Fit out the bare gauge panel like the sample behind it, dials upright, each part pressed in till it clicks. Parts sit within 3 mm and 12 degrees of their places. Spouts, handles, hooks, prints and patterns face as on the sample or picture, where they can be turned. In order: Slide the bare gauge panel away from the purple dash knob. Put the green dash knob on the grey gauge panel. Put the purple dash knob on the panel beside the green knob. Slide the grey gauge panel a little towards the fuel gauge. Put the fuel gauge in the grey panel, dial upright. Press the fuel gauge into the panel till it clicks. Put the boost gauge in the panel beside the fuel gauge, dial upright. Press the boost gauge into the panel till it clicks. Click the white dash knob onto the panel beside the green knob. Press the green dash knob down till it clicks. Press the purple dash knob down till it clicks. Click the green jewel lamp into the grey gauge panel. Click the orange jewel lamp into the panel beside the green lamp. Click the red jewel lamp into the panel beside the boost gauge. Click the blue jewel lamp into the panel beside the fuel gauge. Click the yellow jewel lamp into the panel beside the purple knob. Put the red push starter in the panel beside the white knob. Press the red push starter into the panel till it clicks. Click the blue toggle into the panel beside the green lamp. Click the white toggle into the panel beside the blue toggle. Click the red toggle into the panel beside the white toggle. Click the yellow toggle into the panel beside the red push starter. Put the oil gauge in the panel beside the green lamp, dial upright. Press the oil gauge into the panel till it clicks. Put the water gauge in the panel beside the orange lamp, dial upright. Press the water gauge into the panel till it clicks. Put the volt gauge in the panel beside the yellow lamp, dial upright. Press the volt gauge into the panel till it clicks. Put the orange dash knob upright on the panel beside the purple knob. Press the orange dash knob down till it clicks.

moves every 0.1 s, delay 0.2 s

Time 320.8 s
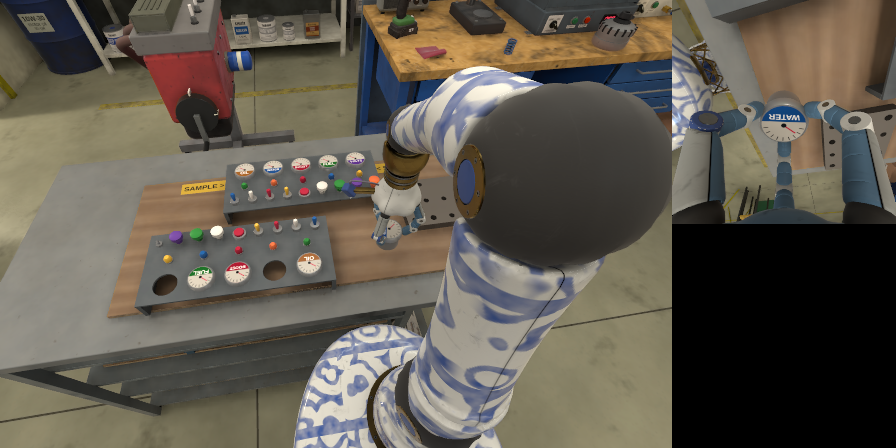C553 R526633351500600500564500577051t500467646i528517646m471517646e533526282

R447499488500532501500
R447499488500532501500
R446500487500532501500
R446501487500532501500
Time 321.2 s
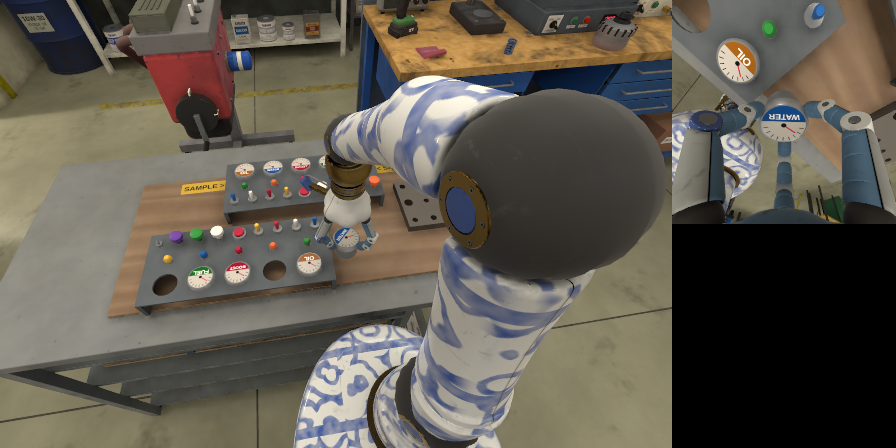C553 R503632346500600501592499539051t500467646i529517646m471517646e529527282

R447502488500532501500e475505503
R451505489499531500500e472506504
R456510489500528500500
R469511493500520501500m531480482
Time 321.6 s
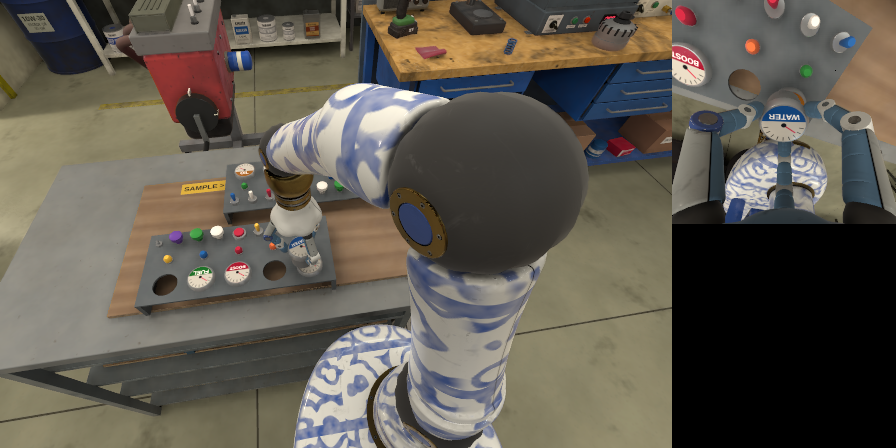C553 R478634339501600500599499487051t500467646i529517646m471517646e519529283

R486508497500509501500
R498504500
hold
R500500500
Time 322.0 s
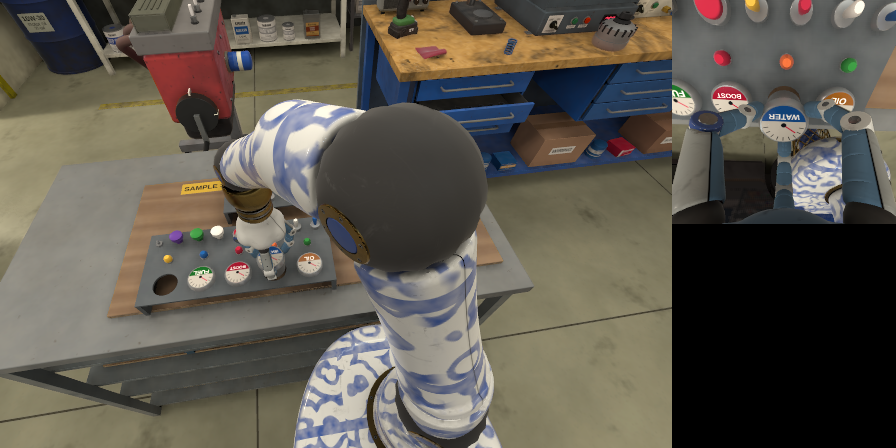C553 R469638337500600500595500469051t500466646i529517646m471517646e513530285

R500500500
hold
hold
R501504501
R501509502
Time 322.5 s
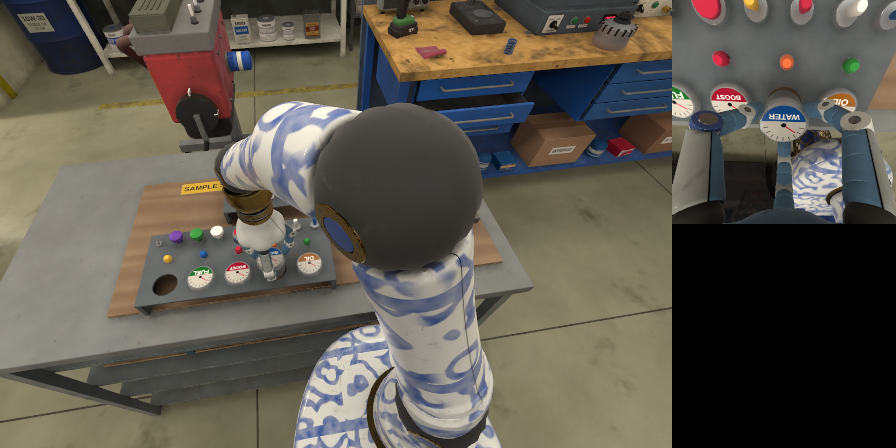C553 R469638337500600500595500469051t500466646i529517646m471517646e513530285

R501515501
R500519500
R500517500
R500512500
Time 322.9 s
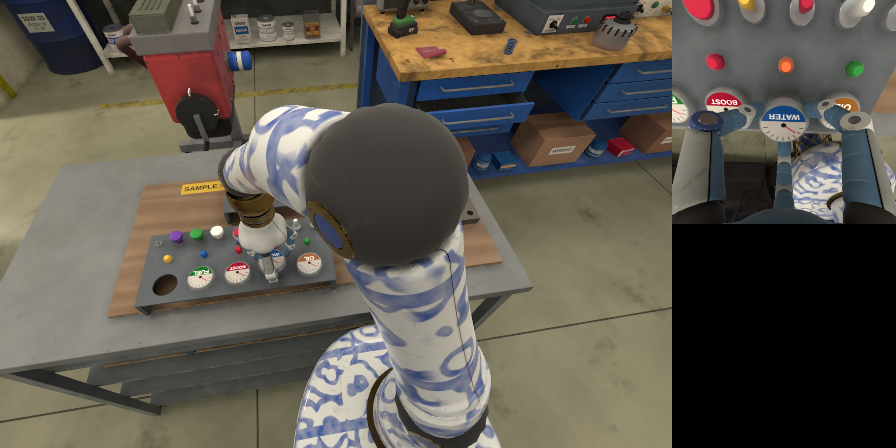C553 R470644338500600500595500469051t500466646i529517646m471517646e510532287

R501506500
hold
R500500500
hold
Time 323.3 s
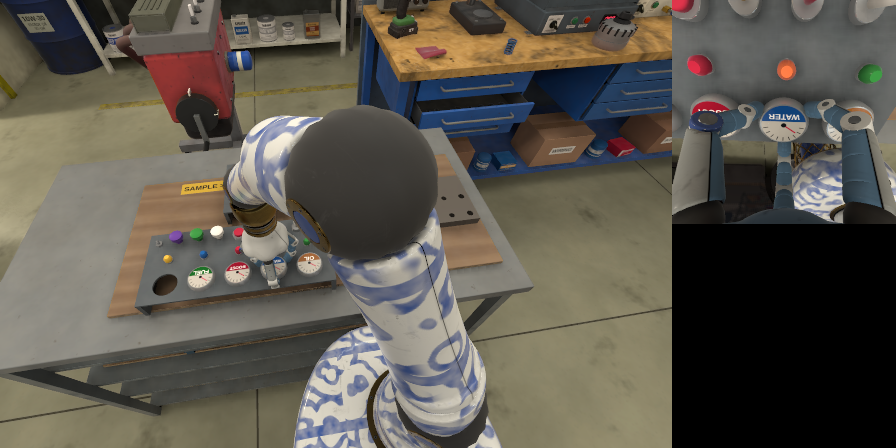C553 R470647338500600500595500470051t500466646i529517646m471517646e508533288

Rt500520493i476483489m524484489
Rt500507498i491494497m509494497
Rt500499500i501500500m499500500
Rt500499500i501501500m499501500
Rt500499500i502501500m499501500
Rt500499500i502501500m499501500
Rt500498500i502501500m499501500
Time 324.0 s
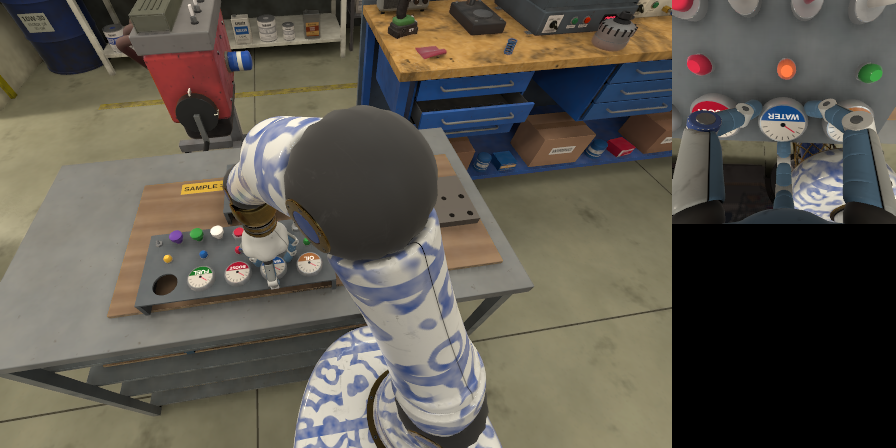C553 R470647338500600500595500470056t500463646i530517646m469518646e508533288

Rm499501500
R500499500t500499500i502501501
R500492500t500501500
R501486500t500501500i502501500m499500500
R501489500t500499500
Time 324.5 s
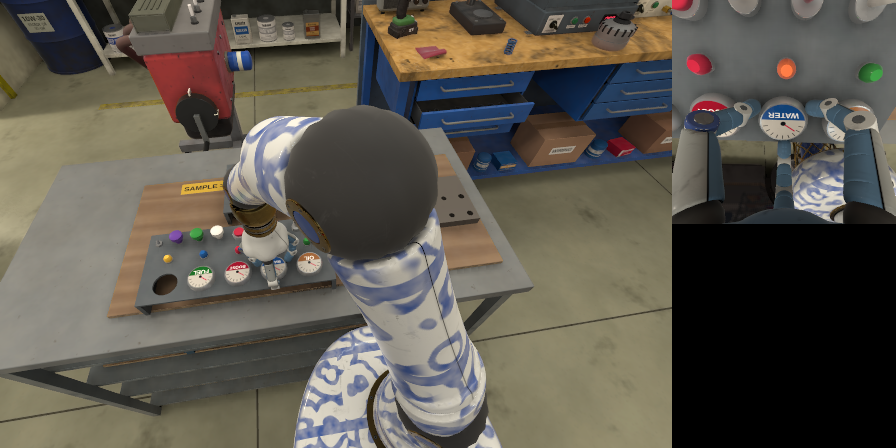C553 R470646338500600500595500470060t500462646i533519647m468519646e509532287

Rt500499500
hold
Rm499501500
Rt500502500i498499500m502499500
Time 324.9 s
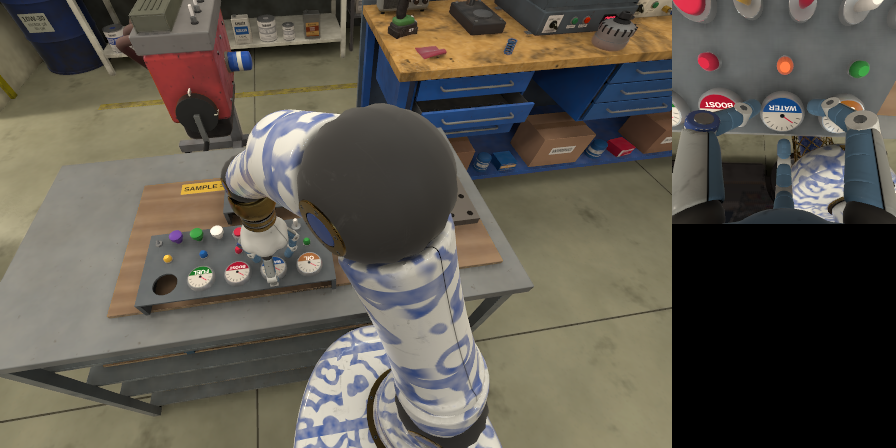C553 R470643338500600500595500470061t500462646i534519646m467519646e510532287

Rt500508500i493496500m507496500
Rt500511500i490494500m510494500
R500500500t500505500i496498500m503498500
Rt500507498i491495497m509495497
Rt500501500i499499500m501499500
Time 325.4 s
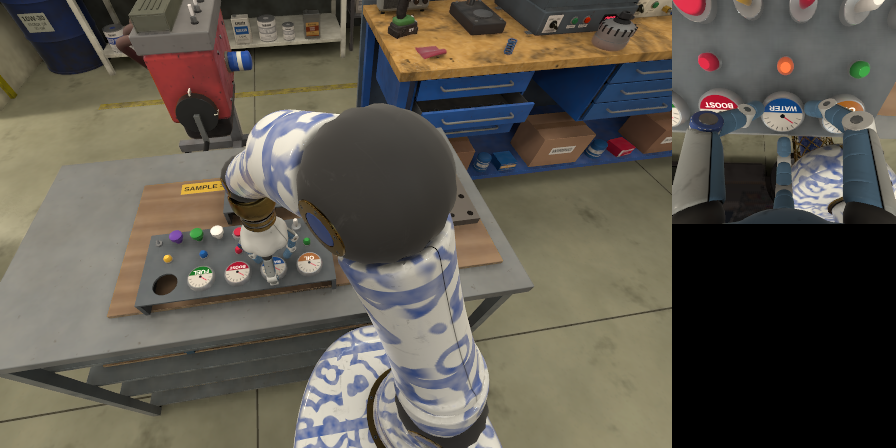C553 R470643338500600500595500470044t500471646i526515646m474515646e510532287

R500500500t500503499i496498499m504498499
Rt500512496i486492494m514492494
Rt500500501i500500501m499500501
Rt500507498i490494496m510494496
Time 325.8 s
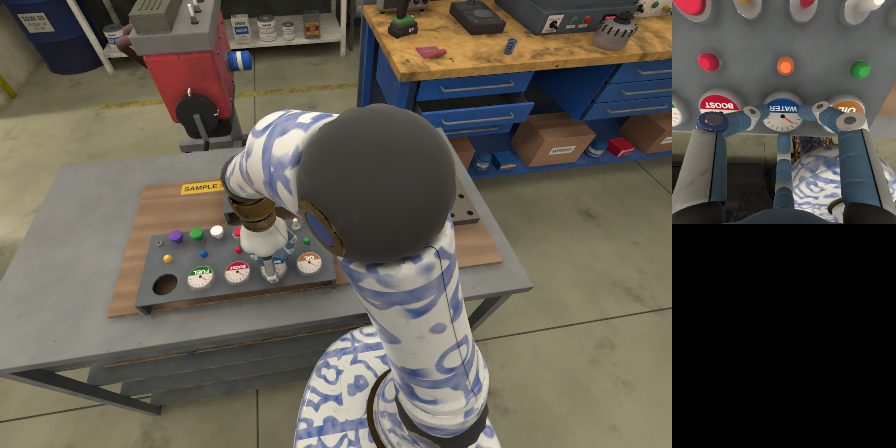C553 R470644338500600500595500470037t500473645i523513645m477513645e510532287

Rt500495503i506504504m493504504
R500500500
Ri507504503
R500501500m497502501
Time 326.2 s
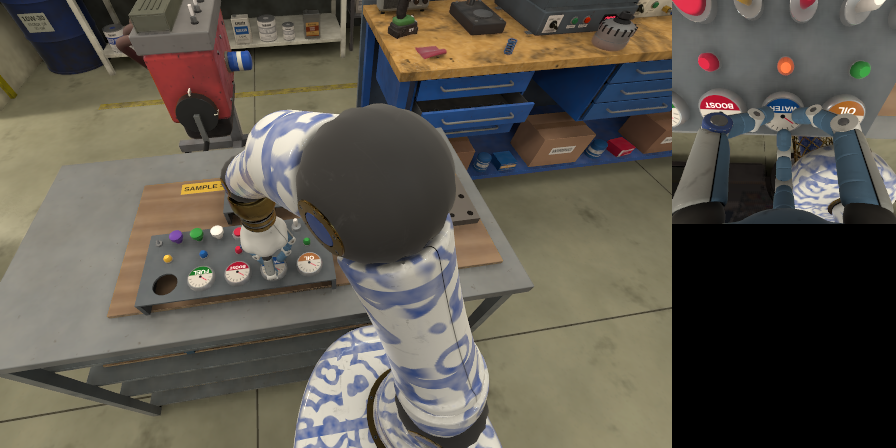C553 R470644338500600500595500470026t500477645i517510644m482510644e510532287

hold
R500504500
R500507500
R500509500
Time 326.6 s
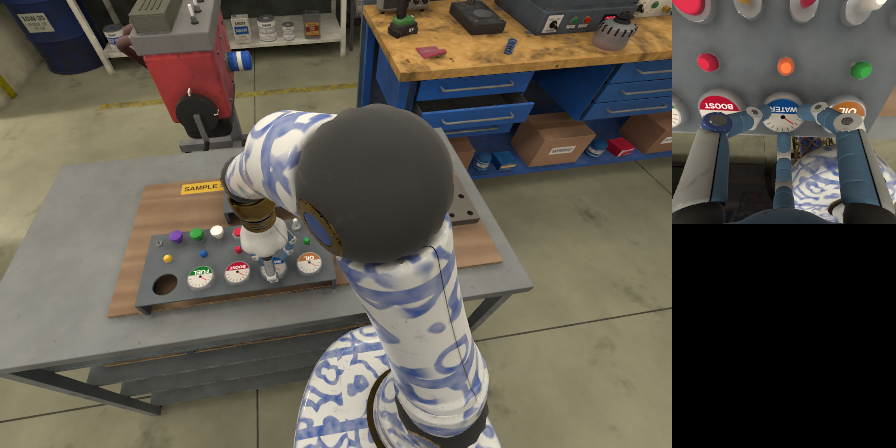C553 R470644338500600500595500470036t500474647i522513646m478513646e510532287

R500512500i500500501
R500512500t500502499
Rt500506498i494497499m506497499
hold
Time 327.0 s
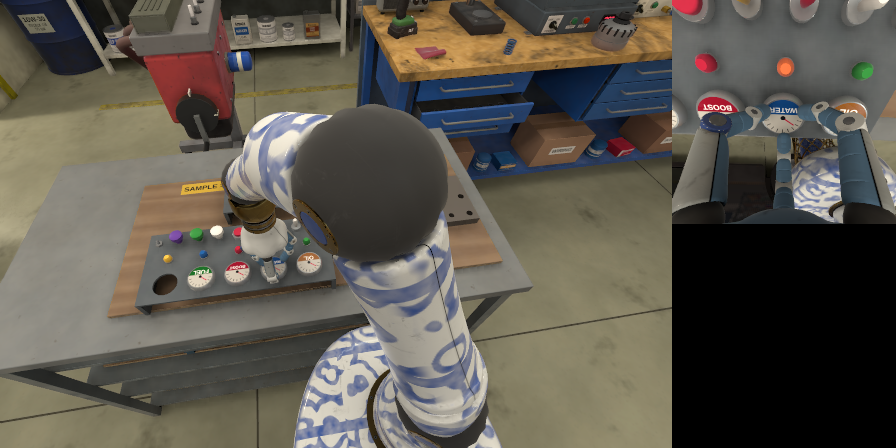C553 R469645338500600501595500469037t500474647i523513645m477513645e509532288

hold
R502497502499497500500t500504498i496498499m504498499
R506483506499493500500t500496500i505502501m497501501
R518474519500486500500t500487501i514508502m487507502
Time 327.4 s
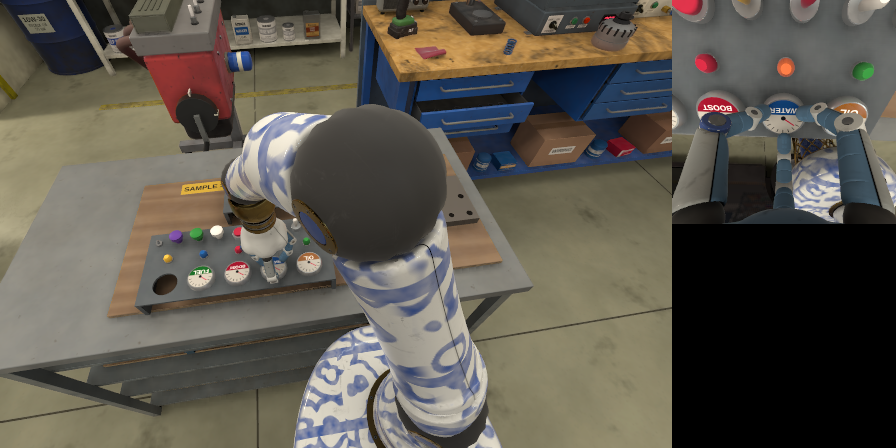C553 R470643338500600500596500473029t500477645i519511644m481511645e510532287

R529476532500479499500t500483502i516509502m484509502
R534485541500476499500t500488501
R535492543500476499500
R537496543500476499500
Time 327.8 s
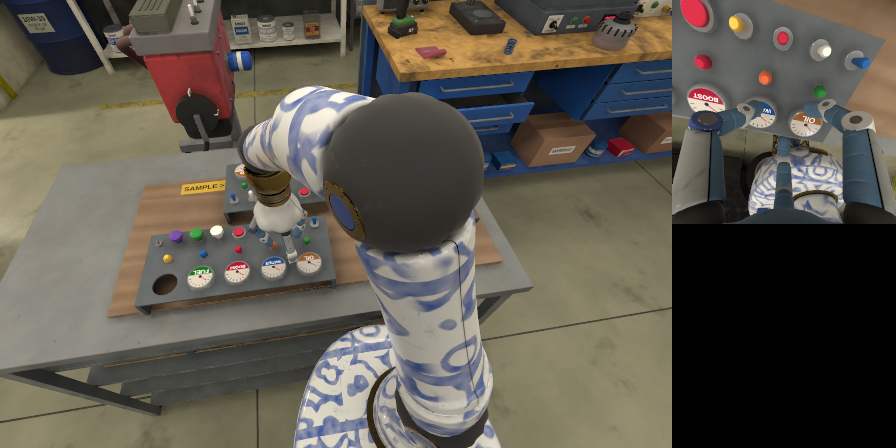C553 R480635350501600500600499498061t500461647i533519646m467519647e515531290

R537499543500476499500
R536500543501475499500
R536500543501475500500
R536500542501476500500
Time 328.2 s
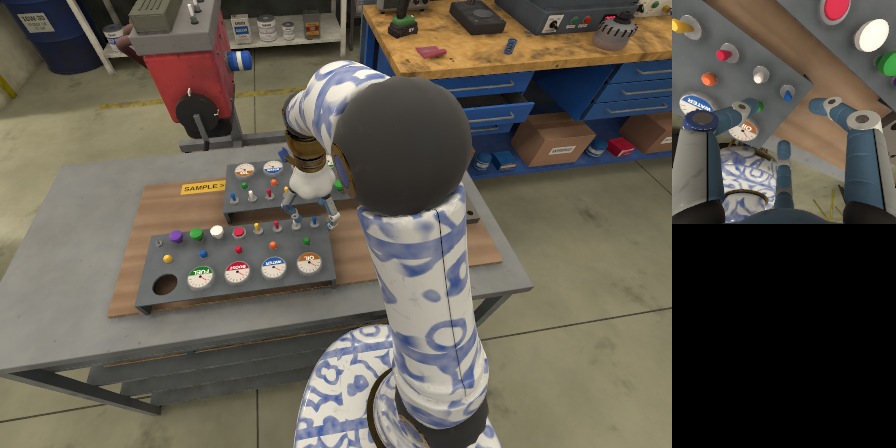C553 R496634369503600500594498534066t500459647i535520646m465520647e516534300

R537500543501476499500
R537500543501475499500
R536501542502476499500
R537501542502476499500
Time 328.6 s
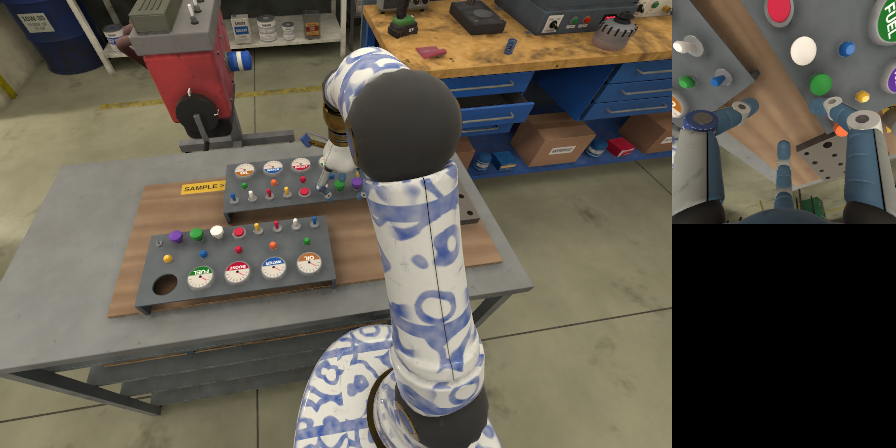C553 R512634388503600501576497565066t500459647i535520646m465520647e519540313

R536500542502476500500
R536500543502475500500
R537500543502475500500
R537501542502476499500
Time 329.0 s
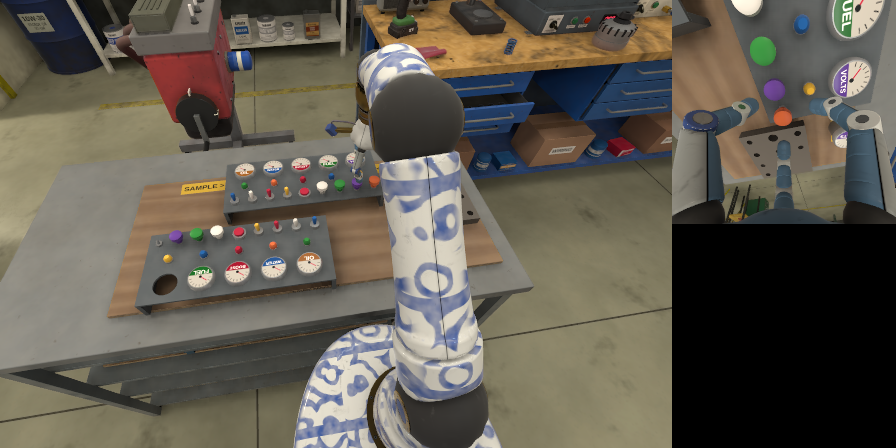C553 R527634407503600504547495588066t500459647i535520646m464520647e526549326

R537503543502476499500
R537508543502475500500
R535514540502476500500
R526522530502480500500
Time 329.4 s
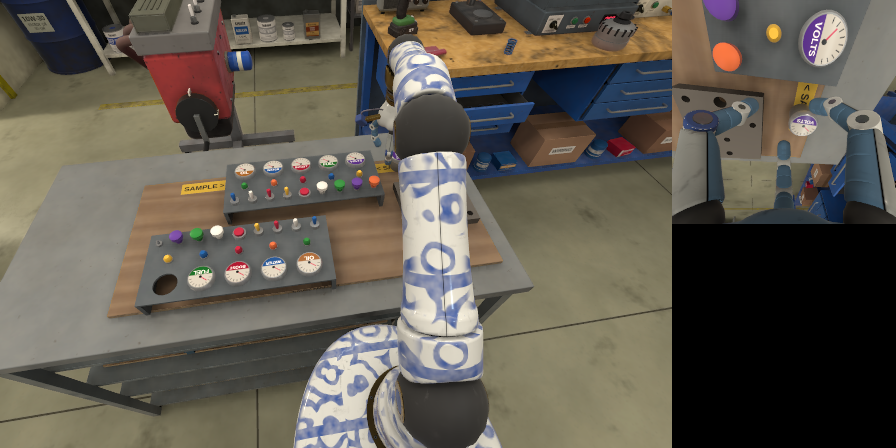C553 R543636425502600506512494599066t500459647i535520646m464520647e537565341

R516527519502485500500
R507519510502492500500
R502507504501497500500
R499501501
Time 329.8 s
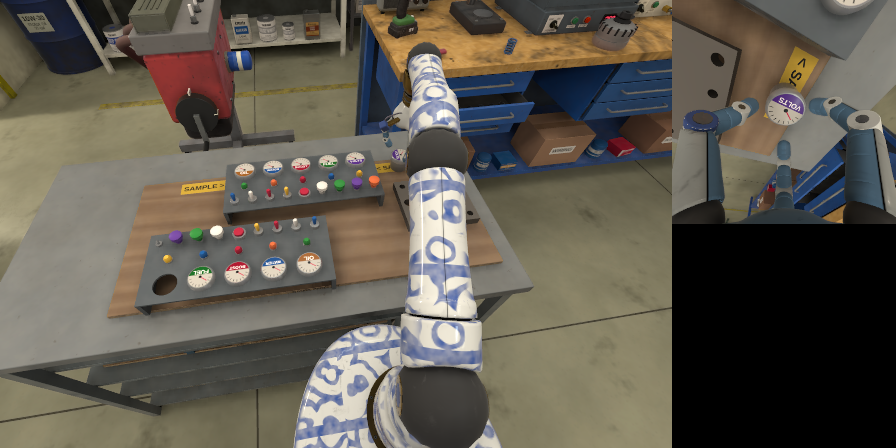C553 R551646435500600508489493599066t500459647i535520646m464520647e543582349

hold
hold
hold
R497505500
R496511500
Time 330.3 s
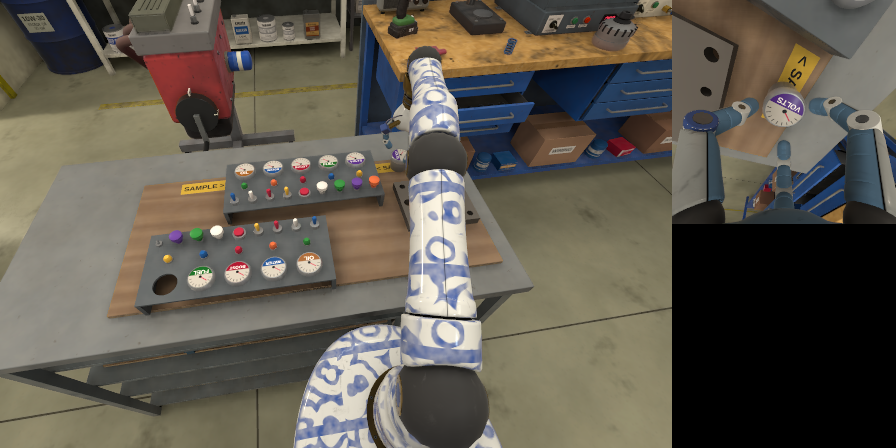C553 R551646435500600508489492599066t500459647i535520646m464520647e543583349

R497514500
R499513500
R500509499
hold
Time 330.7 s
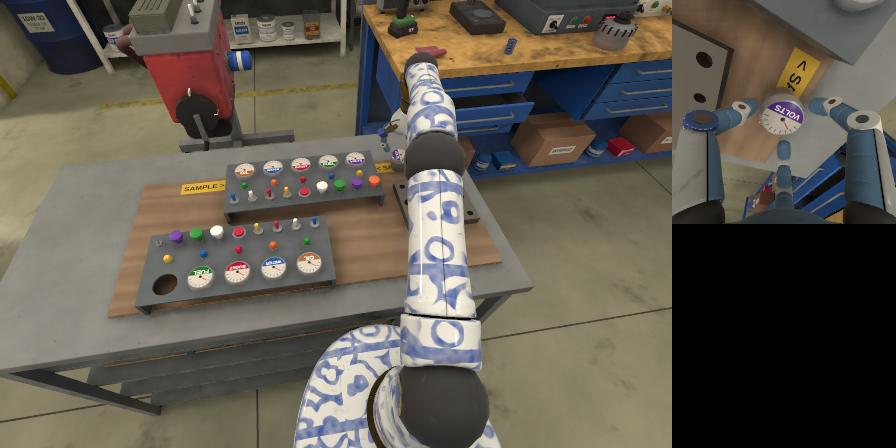C553 R549651435500600508489492599066t500459647i535520646m464520647e542583349

hold
R500499500
Rt500503500i498499500m502499500
Rt500506500i496498500m504498500
hold
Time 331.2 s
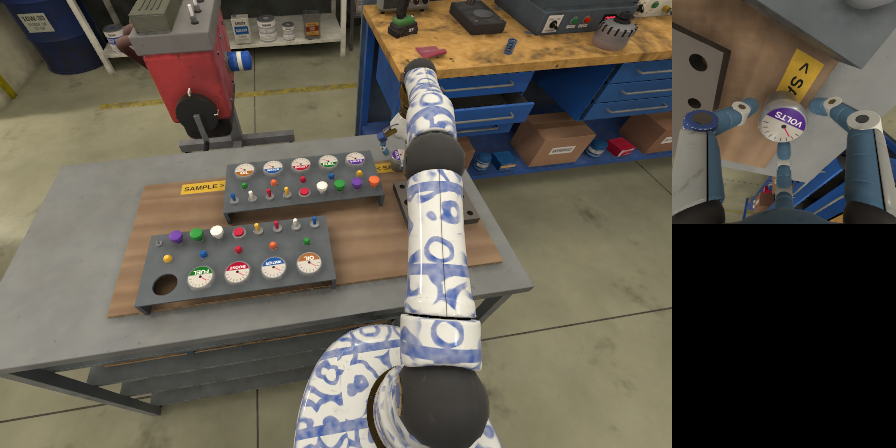C553 R549652435500600508489492599065t500460647i535520646m465520647e542583349

Rt500506500i496498500m504498500
Rt500501500i496498500m504497500
Ri496498500m500499500
Ri499499500
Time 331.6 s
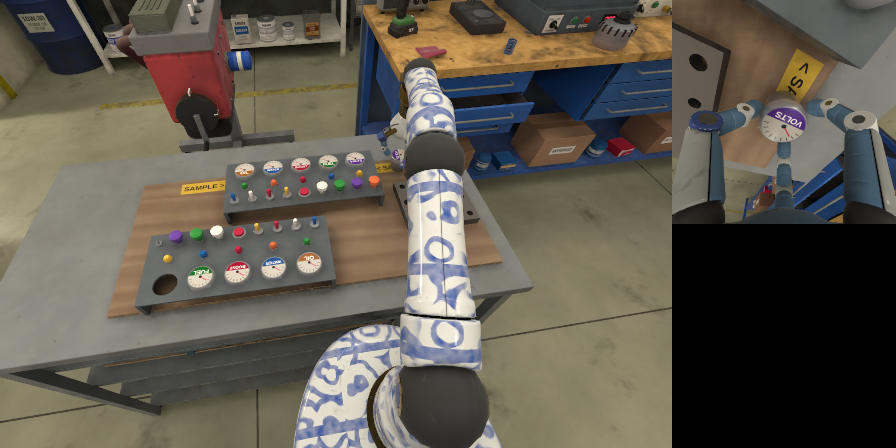C553 R549652435500600508489492599056t500464647i530517647m468519647e542583349

Rt500513496i489493496m513493496
Rt500523492i477486490m526485489
Rt500530487i468481482m535480481
R500497500500501500500t500528488
R499485499500503500500m533479482
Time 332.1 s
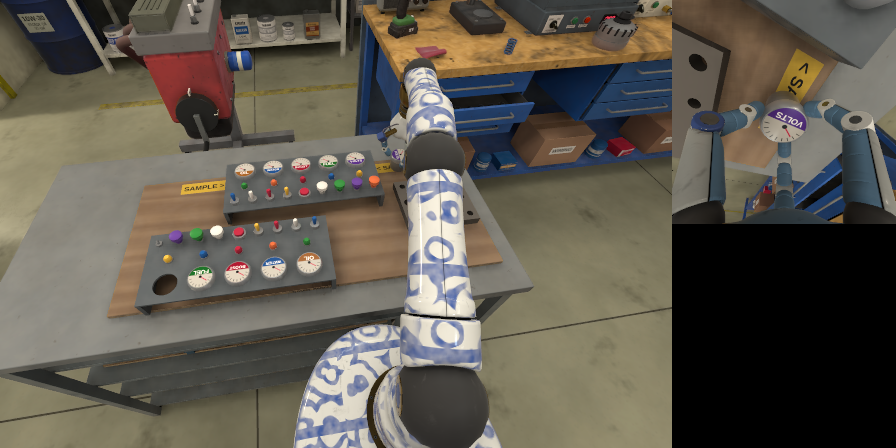C553 R549652435500600508489492599051t500468646i529516646m470519646e542583349

R497471497500505500500i468483483
R490460492500508500500m532479483
R481456486500511500500
R471461479500512499500
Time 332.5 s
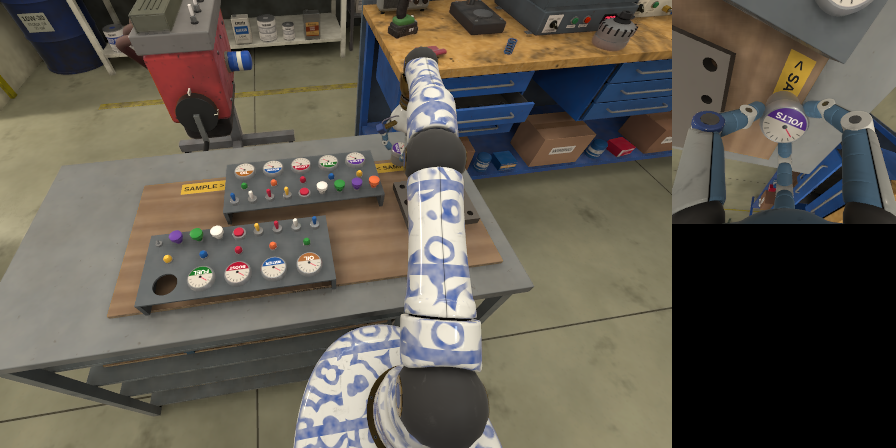C553 R548642433501600508496492600051t500468646i529516646m470518646e541578347

R465471473499512499500
R460481470499512500500
R458490468500512500500
R457495468500512500500
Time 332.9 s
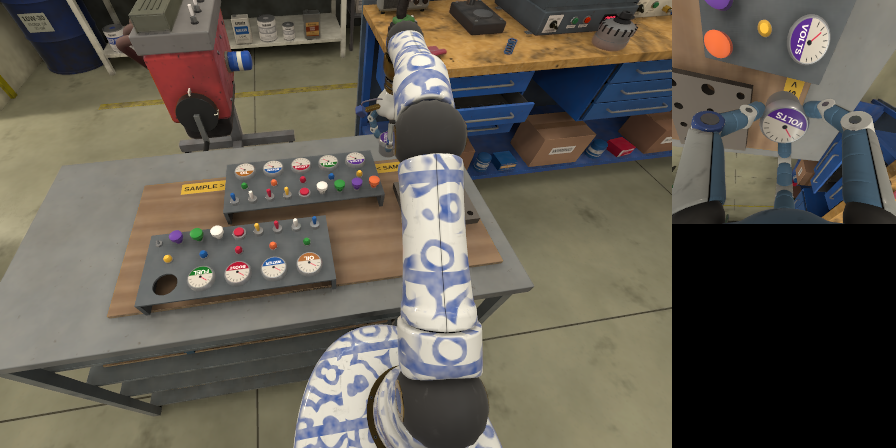C553 R533629422503600508515492599051t500468646i529516646m470518646e532559336

R456498467499512500500
R458499468499512500500
R458499468499512500500
R457499467499512500500
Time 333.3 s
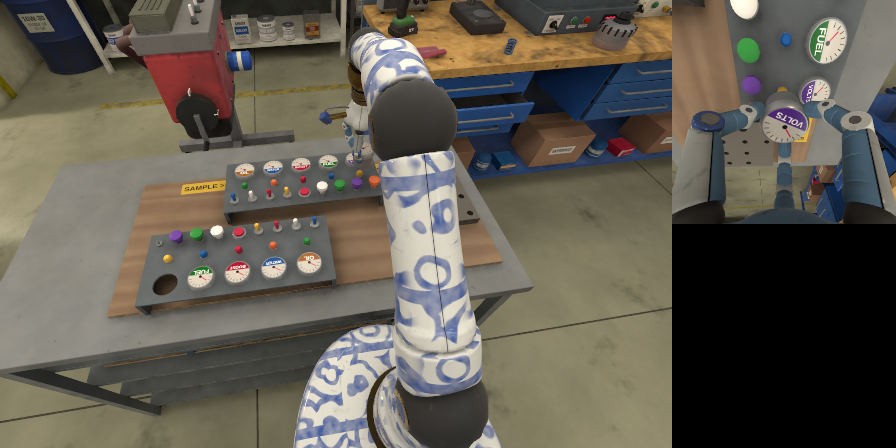C553 R513627406504600507535492593051t500468646i529516646m470518646e522548324

R457499467499512500500
R457499467499512500500
R457499468500512500500
R456500468500513500500
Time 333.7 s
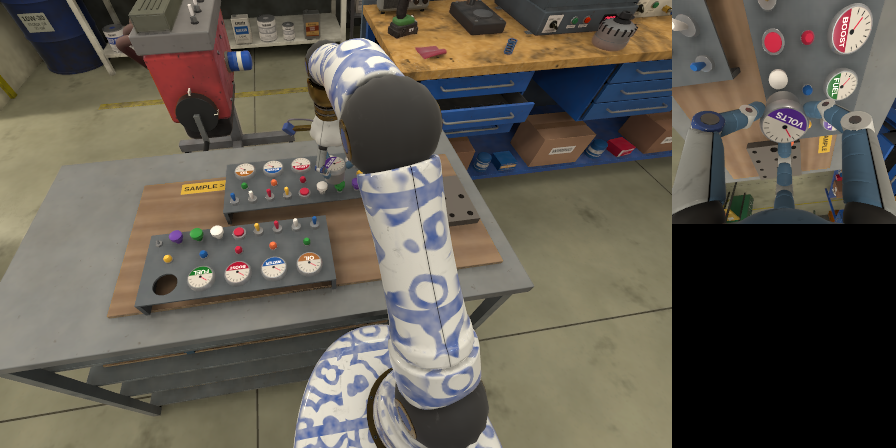C553 R497627394505600506549492587051t500468646i528516646m470518646e515542315

R457499467499513500500i467483483
R457499467499512500500
R458499468500512500500
R457500467500512500500
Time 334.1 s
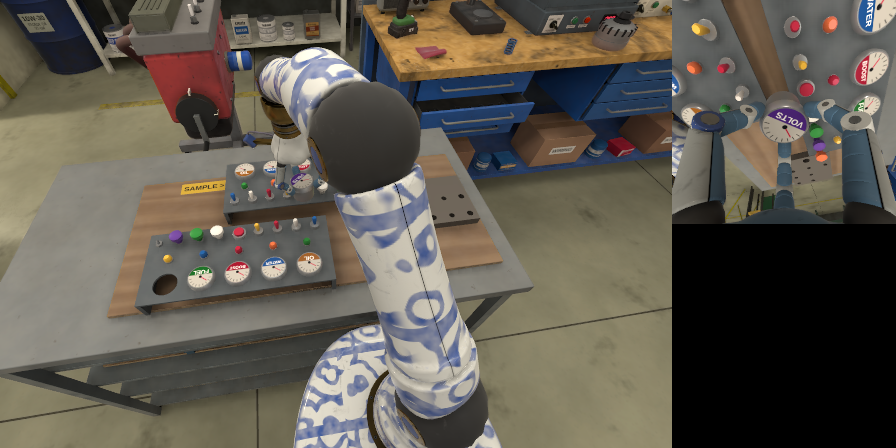C553 R476627377507600505566492575051t500468646i528517646m470518646e509540307

R457500468499512500500
R457499468499512501500
R457499468500512501500
R457499467500512500500
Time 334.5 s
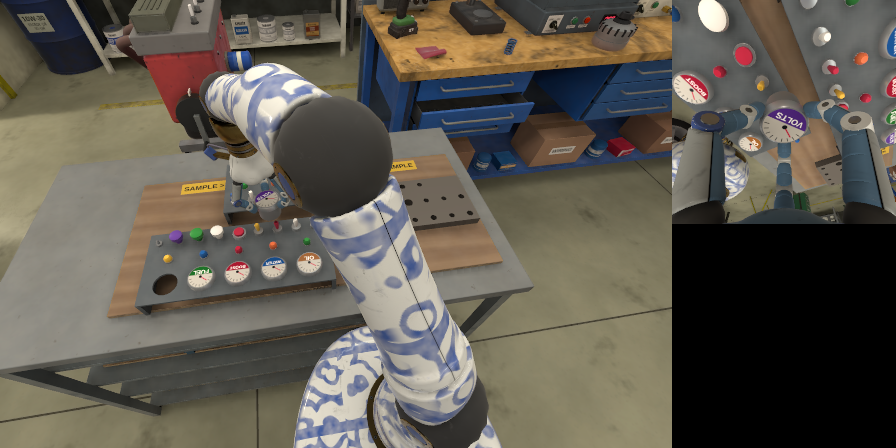C553 R460627365507600504577492563051t500468646i528517646m470518646e502540301

R458500468500512500500
R458500468500512500500
R457499468500512500500
R457500468499512500500e476513488
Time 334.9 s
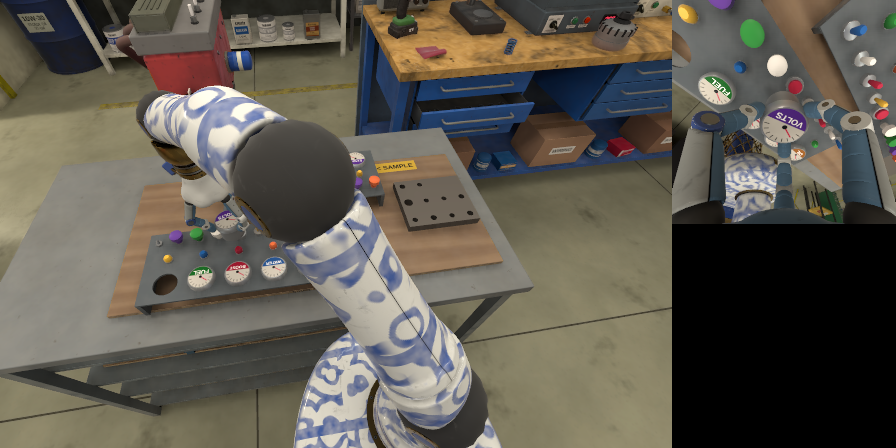C553 R439627349508600503589492546051t500468646i528517646m470518646e494542296

R458502468499512500500
R458506469500512500500
R460510470500512501500
R467519475500511501500
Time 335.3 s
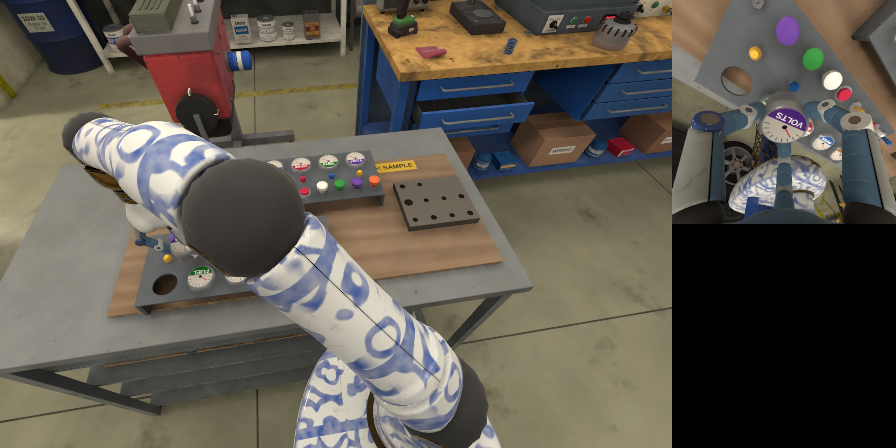C553 R422629336509600501595492531051t500468646i528517646m470518646e483549291

R477524482500509500500
R488519491500506500500
R496509498
R501502500500500501500
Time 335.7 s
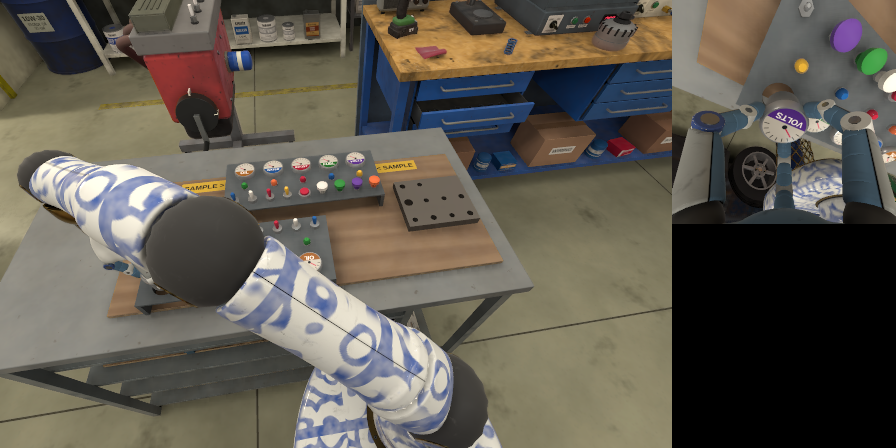C553 R412638328509600500598491518051t500468646i528517646m470518646e476556289

R501500500
hold
R500500501
hold
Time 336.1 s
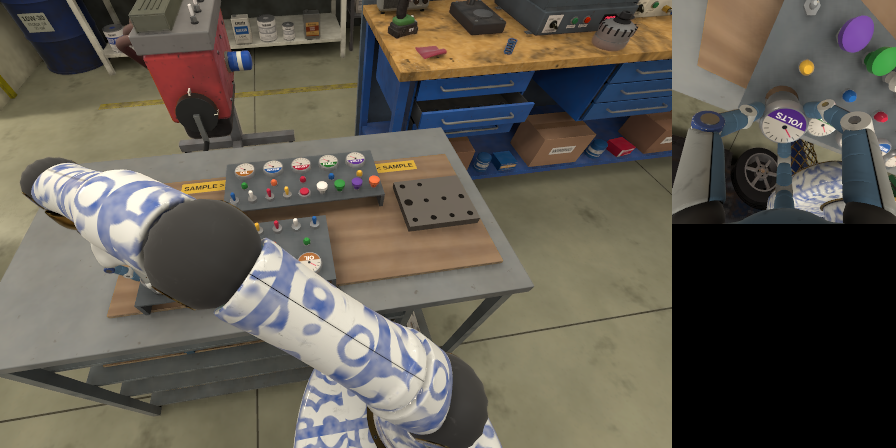C553 R412638328508600500598492518051t500468646i528517646m470518646e476556289

hold
R499501501
R498503502500501500500
R498505502
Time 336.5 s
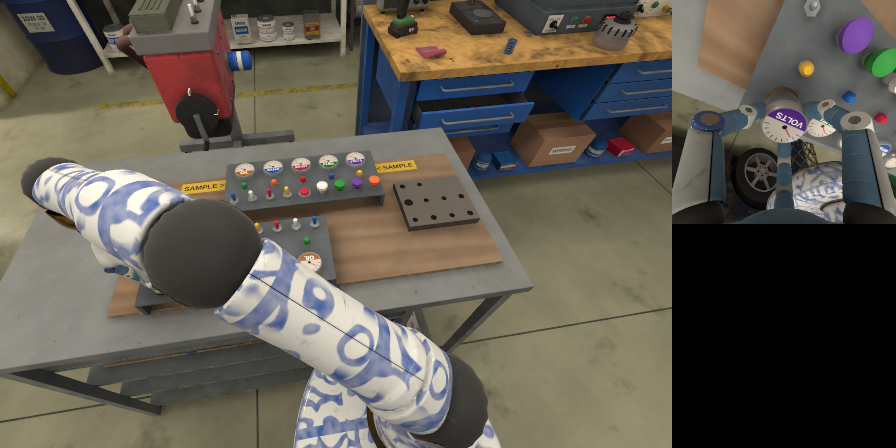C553 R411638328508600500598492518051t500468646i528517646m470518646e475556289

R499506501
R500511500
R501516500
R501515500
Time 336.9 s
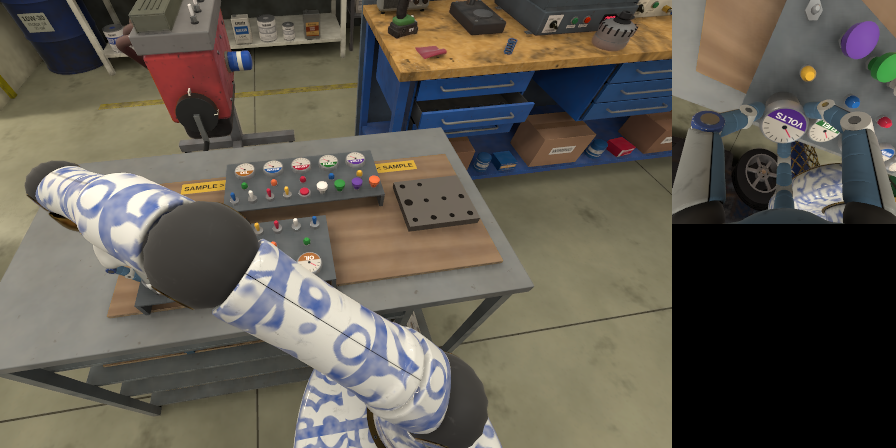C553 R411642328508600500598492517051t500468646i528517646m469518646e474558290

R500510500
R500505500
hold
hold
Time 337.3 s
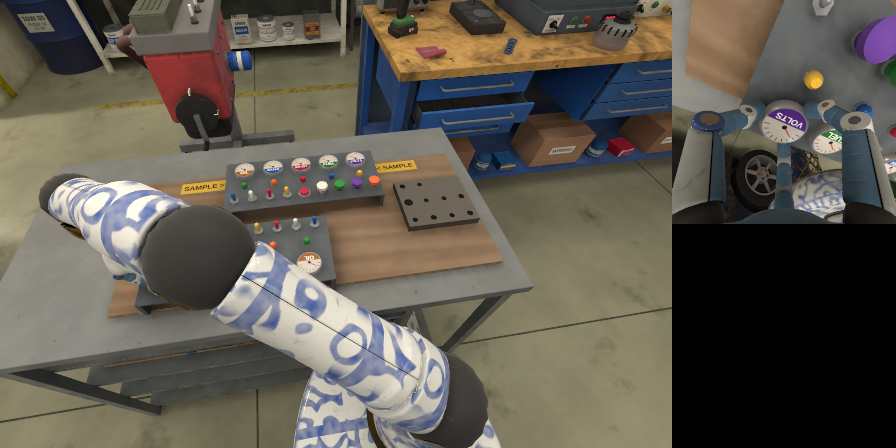C553 R411647328508600500598492517051t500468646i528517646m469518646e473559290

Rt500520493i475487489m526484489
Rt500507498i491495497m509494497
Rt500499500i501500500m500500501
Rt500499500i501500500m499500500
Rt500498500i501500500m499500500
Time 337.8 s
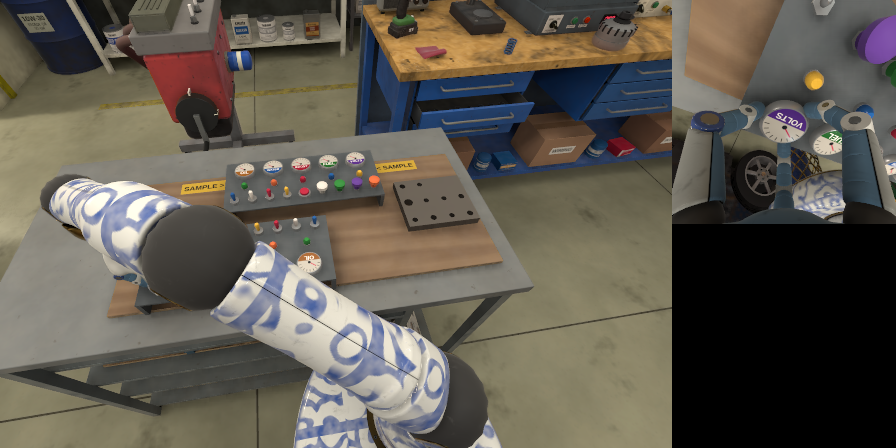C553 R411647328508600500598492517054t500467646i529518646m467519647e473559290

Rt500498500i501501500m499501499
Rt500497500i502501500m498501499
Rt500497500
Rt500497500m499500500
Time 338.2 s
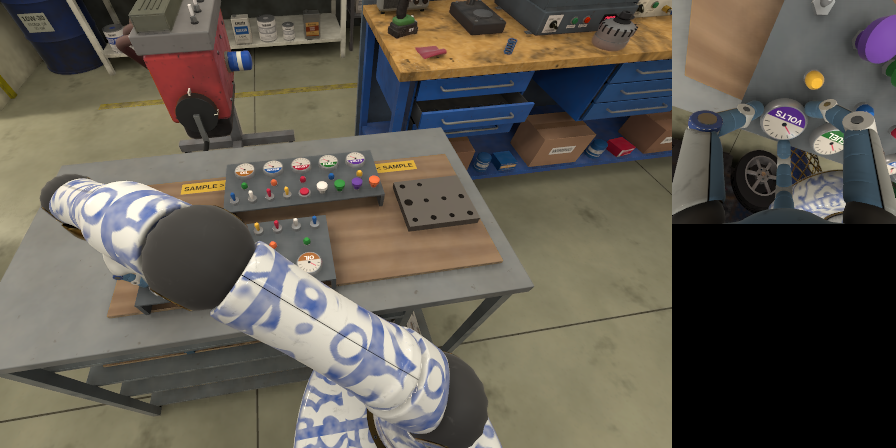C553 R411647328508600500598492517060t500464646i531519646m465520646e473559290

Rm501499500
R500499500t500498500
R500493500500500504500
R501488500500500508500i501500500
R502490500500500506500
Ri502500500
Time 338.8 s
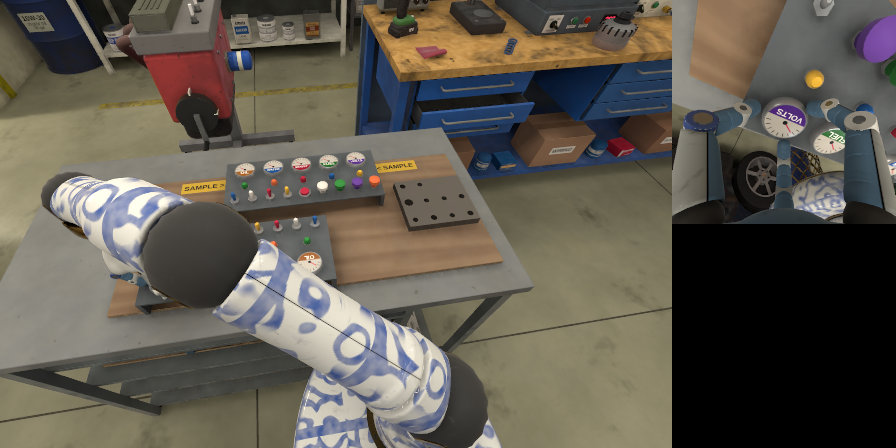C553 R411644328502600500599498517060t500462646i532519646m466519646e476555289

hold
R500499500
hold
hold
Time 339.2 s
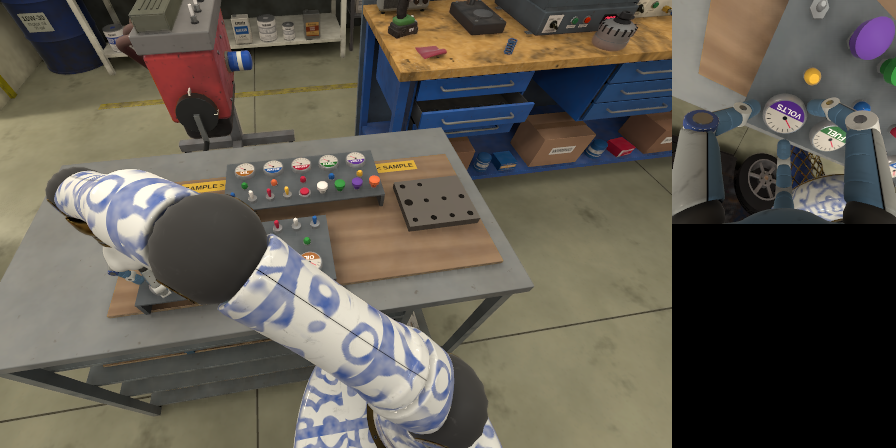C553 R411643328501600500599500517061t500462646i533519646m466519646e477554289

R500500500t500504500i496498500m504498500
Rt500510500i491495500m509495500
Rt500511500i490494500m510495500
R500500500t500501500i497498500m503499500
Rt500509497i487492495m513492495
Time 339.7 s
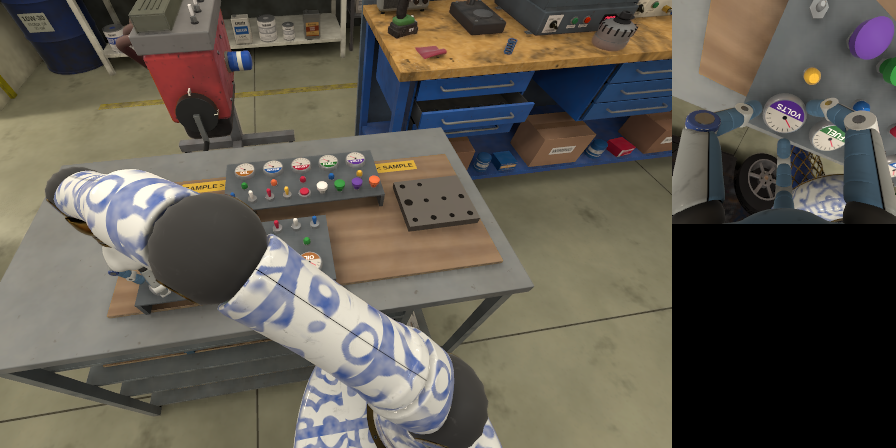C553 R411643328501600500599499517046t500470646i527515646m473516646e477554289

R500500500t500503500i497499500m503498500
Rt500507498i492495497m508495497
Rt500514495i483491492m516491492
Rt500497501i502501501m498501501
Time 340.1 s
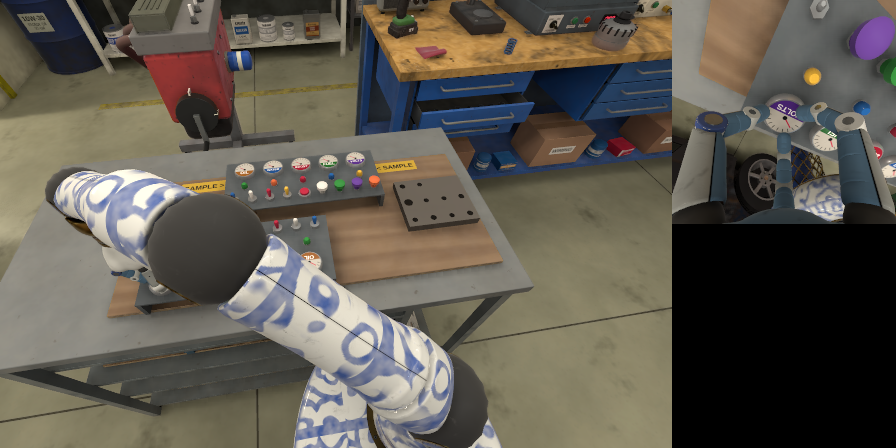C553 R411643328501600500599499517032t500475645i520511645m480512645e477554289

Rt500505499i493496498m507496498
Rt500492504i512507506m489506506
R500500500
hold
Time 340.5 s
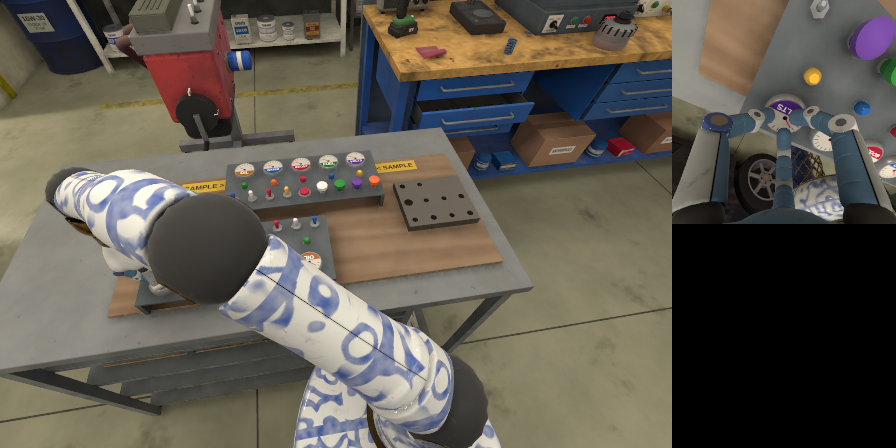C553 R411643328501600500599499517019t500479644i514508643m486508643e477554289

R500501500i504502501
R501502500
R502505499
R502508499
